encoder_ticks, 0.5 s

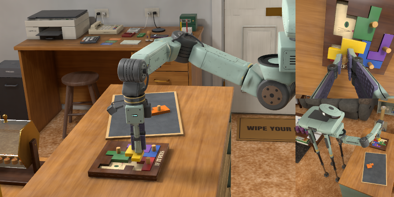R joints 19 110 -84 99 -69 92 71, 644 270 83, 0 0 -100, 17 -99 0, 11. Torso joints 619. Base. Camera 290 1565 757, 22 -91 -36, -97 -21 -6
2269,3299,1088,3174,1260,3099,2859,11,619,0,0,2048

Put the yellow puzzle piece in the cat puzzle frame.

2270,3290,1081,3183,1250,3091,2857,0,618,0,0,2048
